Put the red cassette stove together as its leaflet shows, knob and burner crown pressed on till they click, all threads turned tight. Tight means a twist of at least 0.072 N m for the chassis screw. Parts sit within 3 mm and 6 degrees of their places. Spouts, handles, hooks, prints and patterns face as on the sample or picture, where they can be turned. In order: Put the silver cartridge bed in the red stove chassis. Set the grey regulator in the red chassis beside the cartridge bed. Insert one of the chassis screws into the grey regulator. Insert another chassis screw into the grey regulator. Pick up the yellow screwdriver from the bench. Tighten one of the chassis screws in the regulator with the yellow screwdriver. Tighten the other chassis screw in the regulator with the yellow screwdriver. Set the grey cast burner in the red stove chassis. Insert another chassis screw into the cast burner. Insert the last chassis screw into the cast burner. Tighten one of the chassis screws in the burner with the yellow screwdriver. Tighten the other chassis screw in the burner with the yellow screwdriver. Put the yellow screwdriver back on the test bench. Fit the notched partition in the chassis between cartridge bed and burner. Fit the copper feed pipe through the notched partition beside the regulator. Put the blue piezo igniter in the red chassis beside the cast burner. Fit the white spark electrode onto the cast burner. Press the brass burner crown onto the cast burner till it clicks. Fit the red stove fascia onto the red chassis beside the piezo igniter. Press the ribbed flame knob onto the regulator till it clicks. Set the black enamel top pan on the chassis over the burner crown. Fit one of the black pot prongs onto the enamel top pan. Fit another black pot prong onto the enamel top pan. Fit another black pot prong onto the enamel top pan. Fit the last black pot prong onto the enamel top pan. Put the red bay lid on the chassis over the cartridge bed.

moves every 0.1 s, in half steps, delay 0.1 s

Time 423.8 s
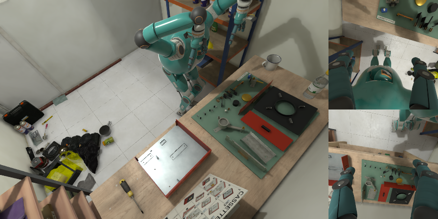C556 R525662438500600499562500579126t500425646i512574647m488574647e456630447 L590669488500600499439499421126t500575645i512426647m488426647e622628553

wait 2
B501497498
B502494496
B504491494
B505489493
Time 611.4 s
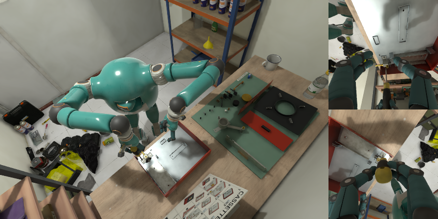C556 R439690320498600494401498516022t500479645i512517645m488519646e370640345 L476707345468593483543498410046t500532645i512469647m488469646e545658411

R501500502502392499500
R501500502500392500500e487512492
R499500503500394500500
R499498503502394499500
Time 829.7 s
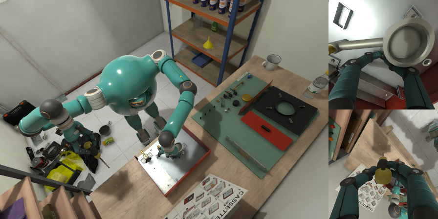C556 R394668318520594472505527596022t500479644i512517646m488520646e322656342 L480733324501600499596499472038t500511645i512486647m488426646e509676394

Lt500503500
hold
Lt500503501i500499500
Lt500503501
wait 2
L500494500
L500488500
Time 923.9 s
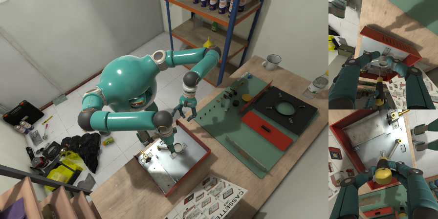C556 R481691325500600500464500593022t500479645i512516646m488520646e408637335 L504700366485593467589498454042t500515646i512485647m488426646e548667447

R500510500500504500500
R500510500499512498500
R498508501499526498500
R498502501500540500500
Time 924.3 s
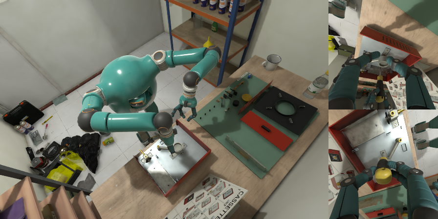C556 R480693325501600500473500596022t500479645i512516646m488520646e407637334 L504700366485593467589498454042t500515646i512485647m488426646e548667447

R500502500500566500500
R502502499500588500500
R501502502498600501500
R500502500498598501500
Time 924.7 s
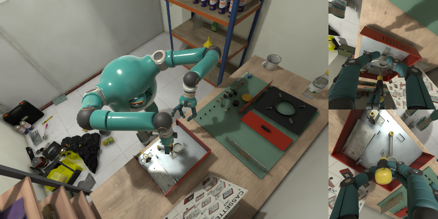C556 R480693326500600500531500595022t500479645i512516646m488520646e408635336 L504700366485593467589498454042t500515646i512485647m488426646e548667447

R500502500499564498500e500484513
hold
R500502500500508500500
hold
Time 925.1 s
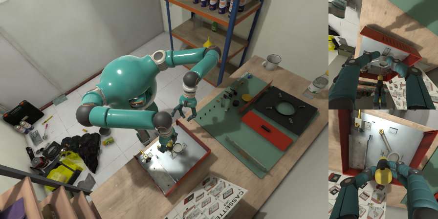C556 R481693326501600500555499584022t500479645i512516646m488520646e408633338 L504700366485593467589498454042t500515646i512485647m488426646e548667447

hold
R499500498500486500500
R499500498500468500500
R499500498500478500500
R500498500500494500500
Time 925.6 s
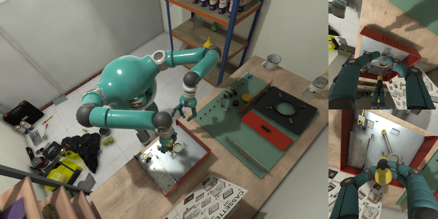C556 R480693325501600500543500590022t500479645i512516646m488519646e407634337 L504700366485593467589498454042t500515646i512485647m488426646e548667447

R500494500
R500492500
hold
hold
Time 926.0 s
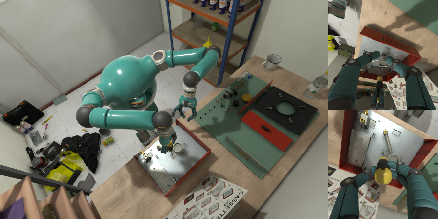C556 R480692325501600500541500591022t500479645i512516646m488519646e407634337 L504700366485593467589498454042t500515646i512485647m488426646e548667447

hold
R502492499
R500486500
R501488502
hold
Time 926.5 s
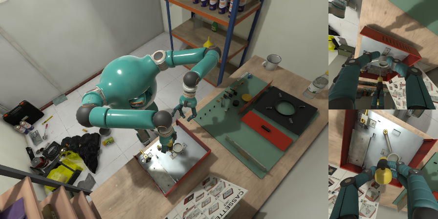C556 R480690325501600500541500591022t500479645i512516646m488519646e408633338 L504700366485593467589498454042t500515646i512485647m488426646e548667447

hold
hold
R500490500
R500478500
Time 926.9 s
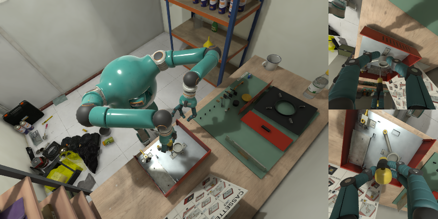C556 R481689325501600500541500591022t500479645i512516646m488519646e408633338 L504700366485593467589498454042t500515646i512485647m488426646e548667447

R500460500
R500448500
R500440500
R500442500
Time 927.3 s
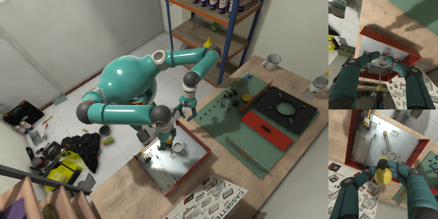C556 R480679325501600500541500591022t500479645i512516646m488519646e409631341 L504700366485593467589498454042t500515646i512485647m488426646e548667447

R500456500
R500472500
R500486500
hold
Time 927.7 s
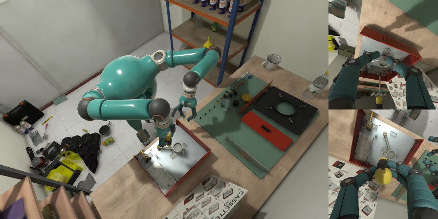C556 R480672325501600500541500591022t500479645i512516646m488519646e410629343 L504700366485593467589498454042t500515646i512485647m488426646e548667447

hold
B500500499
B503500492
B509501480
B516503466
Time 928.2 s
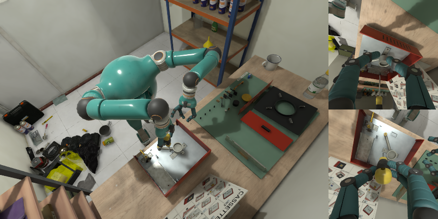C556 R479672324501600500542500591022t500479645i512516646m488519646e409629342 L503700364485593467588498453042t500515646i512485647m488426646e549667446

B522504453
B526504443
B530504435
B532504429
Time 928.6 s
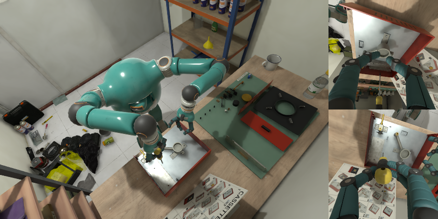C556 R465672305501600500558500582022t500479645i512516646m488519646e399629336 L495700340479593470578498438042t500515646i512485647m488426646e555667411

B533504427
B533504428
B532504431
B529504437
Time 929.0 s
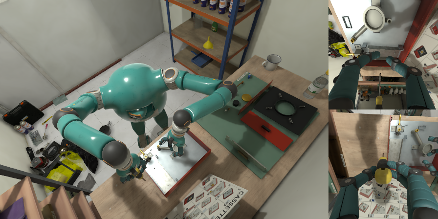C556 R442672286501600500574500567022t500479645i512516646m488519646e385629330 L480701313473593476563498422042t500515646i512485647m488426646e553667370

B524503447
B519503458
B513502470
B507501484
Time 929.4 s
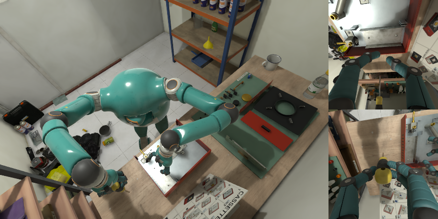C556 R427672277501600500583499556022t500479645i512516646m488519646e376629329 L467701299470593480552498415042t500515646i512485647m488426646e548667345

hold
hold
hold
hold
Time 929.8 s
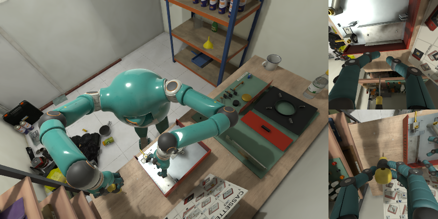C556 R426672277501600499583500556022t500479645i512516646m488519646e375629329 L467700299470593480551498414042t500515646i512485647m488426646e548667344

hold
hold
hold
R503500510497492497500 L497492505499504503500t500515500i500484500m500525504
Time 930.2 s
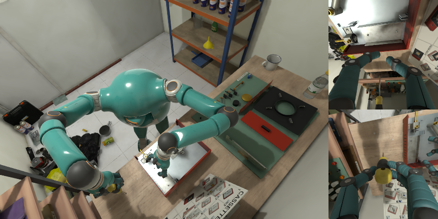C556 R426672277501600500583500556022t500479645i512516646m488519646e375629329 L467700298470593480551498414042t500515646i512485647m488426646e548667344

R506500519491482492500 L494480508496510508500t500517500m500543500
R510500537483468487500 L489462518493520517500
R515502554478454478500 L483446526491528524500i500494500
R520502567475442468500e394510518 L479432532490532528500
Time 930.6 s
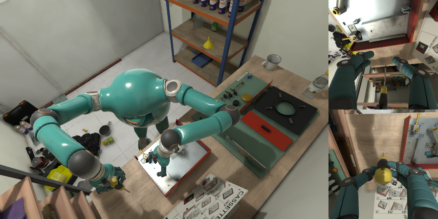C556 R429672284512599489568500574022t500479645i512516646m488519646e362626333 L464693302457588480539499408046t500532646i512470647m488467647e551667347

R521504571476434464500e390532511 L477426533492536532500
R521506571481432460500e399542507 L478432528493536532500
R520506569486434458500 L481440525497532528500
R519506565493438458500 L487456517499522521500
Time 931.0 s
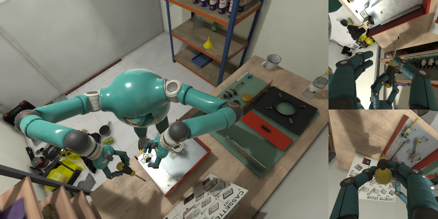C556 R434673300546588488524501597022t500479645i512516646m488519646e340634335 L459677309434575490514500401046t500532646i512470647m488469647e553669350

R518506555498444463500 L493474511500514513500
R514504537500460473500
R509502522501476485500 L500498500
R504500511502488493500
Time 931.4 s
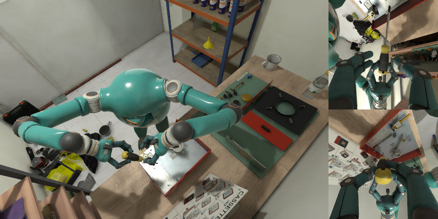C556 R438674309564576503494501600022t500479645i512516646m488519646e333643333 L458674310430571494508500400046t500532646i512470647m488469647e553670349

hold
hold
hold
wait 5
L499500503
